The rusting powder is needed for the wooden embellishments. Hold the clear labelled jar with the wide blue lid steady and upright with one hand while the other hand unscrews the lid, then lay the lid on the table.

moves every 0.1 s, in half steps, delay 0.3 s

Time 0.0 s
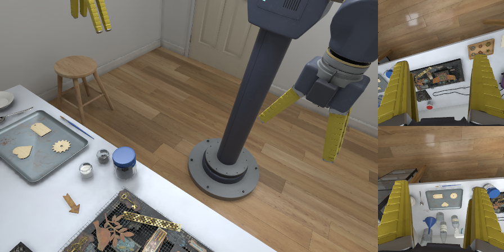C543 R432574439500600500573500432110e446532522 L566575334500600500573500432110e649531352

hold
R509510491496500504500 L492504503500512500500
R520526475489500509500 L479510511500530500500
R531542462483500515500 L458518521500554500500
R539552453479500519500 L442522528500578500500
R542556447477500520500 L432528533500592500500e431552511
R544558445474500522500 L427530535500598500500e425560517
R544558445474500522500 L425532537500602500500e422560521
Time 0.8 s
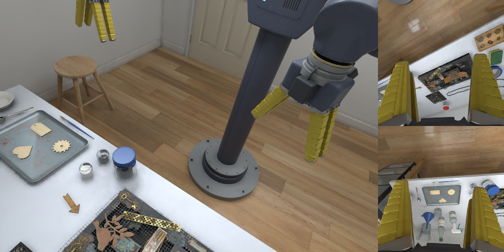C543 R436580433492599491573500432110e447537523 L560577337500600500551500414110e644534352

R546558445474500522500 L425530537498602500500e422556527
R544558445477500520500 L425532537498602502500e422556531
R546558447477498520500 L425532537500602502500e421556537
R544556447474498522500 L427532537500602500500e419556545
R544558447474500522500 L427530537498602500500e416554550
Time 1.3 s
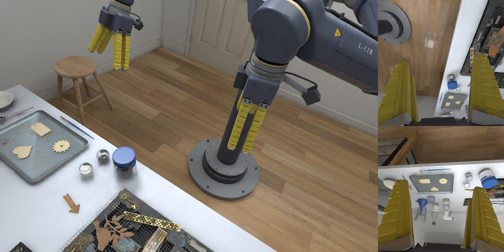C543 R448595419472591471573500432110e450553520 L540585347500600500462500407110e624548358

R544558447474500522500 L425530537498602502500e416552556
R546558447474500522500 L425532537498602502500e415550564
R544556447476500522500 L427532535498600502500e415548570
R544556447476500522500 L429532535498598500500e416544578
R541552451477500520500 L434532534498594500500
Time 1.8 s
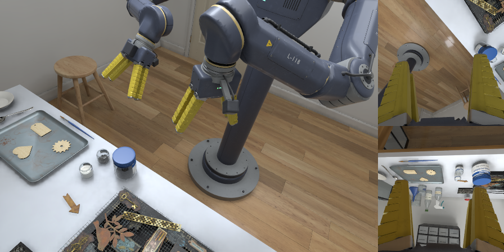C543 R459610404456576452573500432110e458571515 L521593357500600501403500477110e603562370

R537550456479500519500 L438530532498588502500
R535546458481500519500 L442528528498582502500
R535548458481500519500 L444530528498580502500e458488535
R535546458481500519500 L442530526498580502500e471470510
R535548456481500519500 L444532522498582502500e469466512
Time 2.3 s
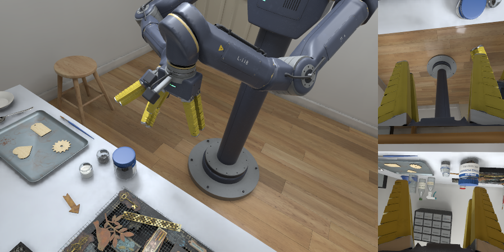C543 R470624391444556439573500432110e470588507 L503602366500600501419500559110e581571390

R537550452479500519500 L442534524498584502500e462470525
R535548456479500519500 L448532523500572502500
R533544462483500517500 L459524515500548504500
R524534472487500513500 L469520512498526504500
R517524479489500509500e530510476 L473518508
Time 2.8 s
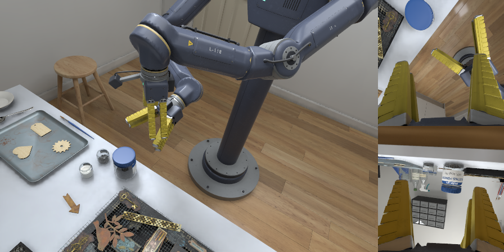C543 R480636379436534431573499432110e483600499 L488611374501600500481500598110e570565398

R511516487494500506500 L479514509
hold
hold
L500500498500500500500
hold
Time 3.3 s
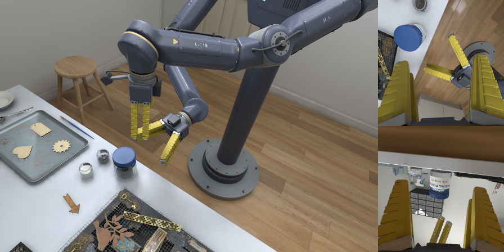C543 R485643373433520428573500432110e494605492 L481616377500600500499500600110e563560404

hold
hold
R487504487496498506470
R472510472489498509500
R461512457485498513500
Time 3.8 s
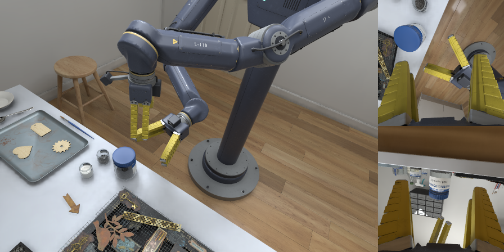C543 R485643373433521428573500432110e494605491 L481616377500600500499500600110e563560404

R455512451483498515500e525486450
R457508453485496513500
R463504457489498509500
R468500464494500506500
R474500468
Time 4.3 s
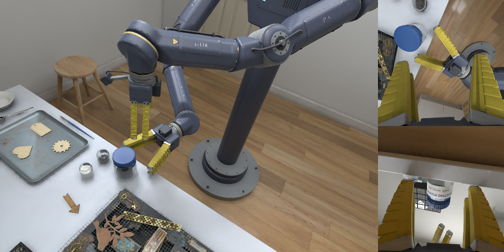C543 R476646363433505426574500433091e498604484 L481616377500600500499500600110e563560404

R479500479
R487500485
R493500491
hold
hold
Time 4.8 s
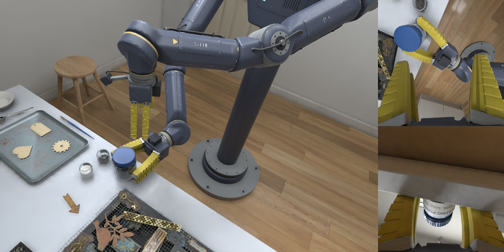C543 R469646355434499425575500434080e504600473 L481616377500600500499500600110e563560404

hold
R500500500500500500460 L500500500500500500482
R500500500500500500460
R500500500500500500460
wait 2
R500500500500500500460
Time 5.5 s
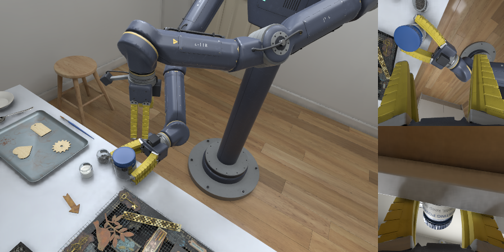C543 R468646355434500425575500434080e505600472 L481616377500600500499500600110e563560404

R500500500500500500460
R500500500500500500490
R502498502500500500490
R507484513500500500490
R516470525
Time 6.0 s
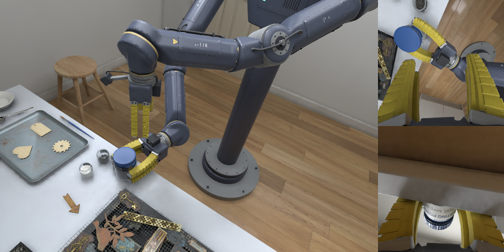C543 R468646355434500425575500434061e505600472 L481616377500600500499500600092e563560404

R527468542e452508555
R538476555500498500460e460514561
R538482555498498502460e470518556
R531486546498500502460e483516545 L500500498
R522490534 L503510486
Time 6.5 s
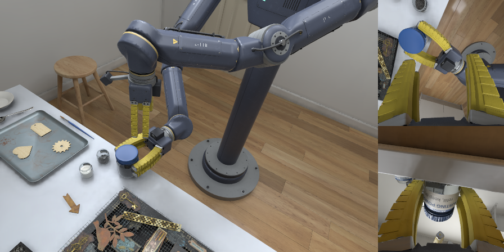C543 R472641360434501425575500434066e498601479 L481616377500600500499500600092e563560404

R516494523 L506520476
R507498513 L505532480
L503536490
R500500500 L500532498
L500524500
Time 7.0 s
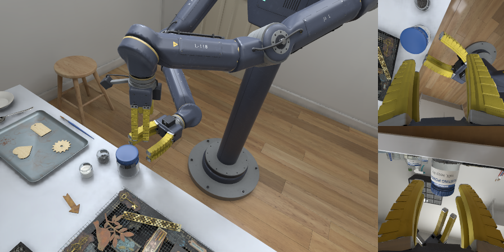C543 R480638371434500425575500434066e493604491 L482618375500600500498500600092e563559404

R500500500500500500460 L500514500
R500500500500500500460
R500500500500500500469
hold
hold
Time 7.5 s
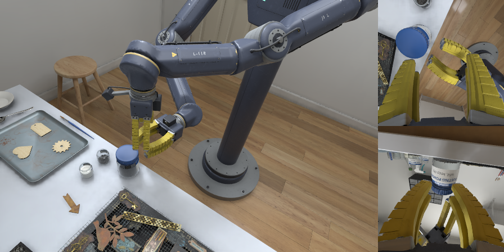C543 R480638371434500425575500434031e493605491 L482625374500600500499500600092e562559406

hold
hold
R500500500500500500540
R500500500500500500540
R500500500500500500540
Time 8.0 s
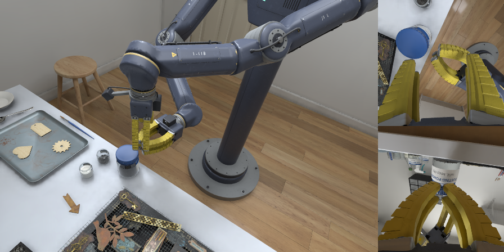C543 R480638371434500425575500434000e493605491 L482625374500600500499500600092e562559406

R500500500500500500540
R500500500500500500540
R500500500500500500540
R500500500500500500540
R500500500500500500540
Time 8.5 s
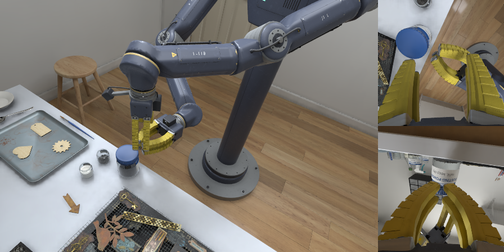C543 R480638371434500425575500434012e493605491 L482625374500600500499500600092e562559406

R500500500500500500528
hold
hold
R497516490
R494536478
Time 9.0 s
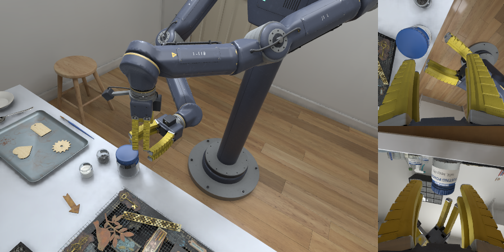C543 R480638371434500425575500434079e493605491 L482625374500600500499500600092e562559406

R484542463
R471534454
R465520452
R467508460
R474502470e508478464
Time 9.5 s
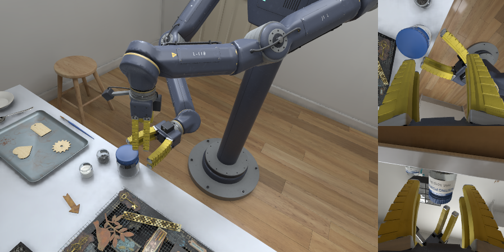C543 R478643367434499425575500434080e498605486 L482625373500600500499500600092e562559406

R479498479
R489498487
hold
hold
R500502500500500500460
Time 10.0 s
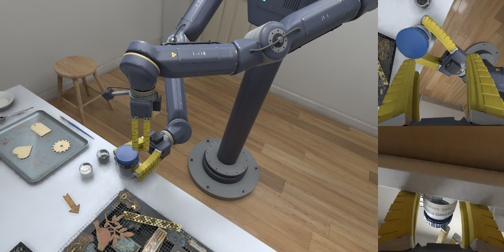C543 R470646357434499425575500434080e503601474 L482625374500600500499500600092e562559406

R500502500500500500460
R500500500500500500460
hold
R500500500
R500500500500500500460
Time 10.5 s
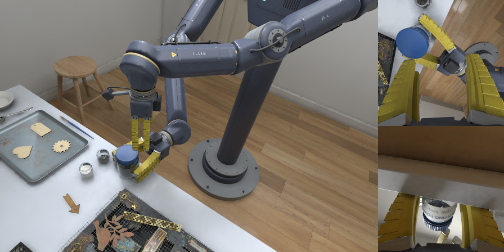C543 R470646356434500425575500434080e504600474 L482625374500600500499500600092e562559406

R500500500500500500460
R500500500500500500490
R500500500500500500490
R500492500500500500490
R500484500
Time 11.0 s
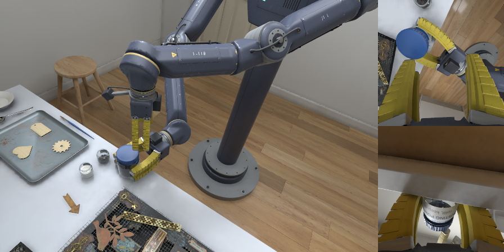C543 R470646356434500425575500434061e503600474 L482625374500600500499500600092e562559406

R500484500
hold
hold
hold
hold
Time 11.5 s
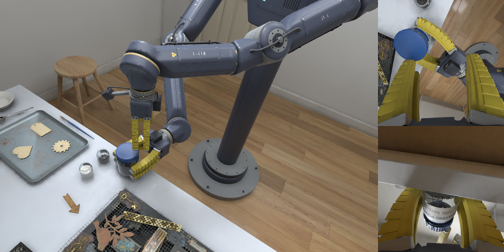C543 R470643356434500425575500434060e502600475 L482625374500600500499500600092e562559406

hold
R515500521
R529498544
R536498559
R534496554e478520553
R529488544
R520478529
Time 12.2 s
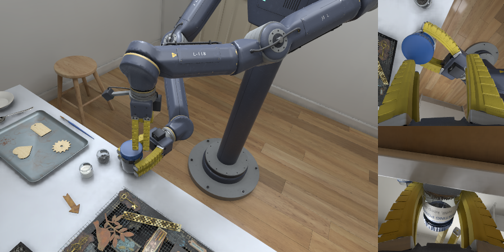C543 R473643361434500425575500434060e499602480 L482625374500600500499500600092e562559406

R509472515
R504476504
R498486500
hold
hold
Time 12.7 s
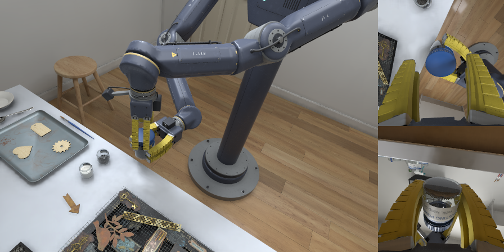C543 R480640371434500425575500434060e495605491 L482625374500600500499500600092e562559406

hold
L500500500500500500460
L500500500500500500460
L500500500500500500460
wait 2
L500500500500500500460
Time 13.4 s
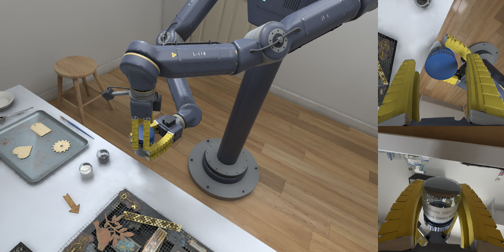C543 R480638371434500425575500434060e494605491 L482625374500600500499500600092e562559406

L500500500500500500460
L500500500500500500460
R500498500 L500500500500500500490
L500500500500500500490
L500502500500496500490
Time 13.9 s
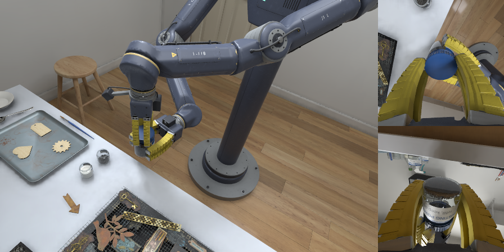C543 R480638371434500425575500434060e494605491 L482625374500600500499500600056e562559406

L500502500500472500500
L500502500500444500500
L500500500500414500500
R504498502 L500500496498394500500
R504498504500504500490 L498500496498384502500
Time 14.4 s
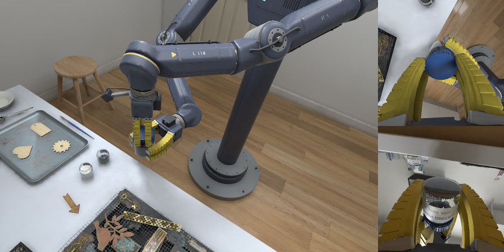C543 R479638371435500424576500435060e494605491 L482625374500600500487500599056e562559406

R504498502500504500490 L498500496498382500500
R506500502498502500490 L498502496498384500500
L498502498498386500500
L498500498498386502500
R506498502500500502500 L498500498498386502500
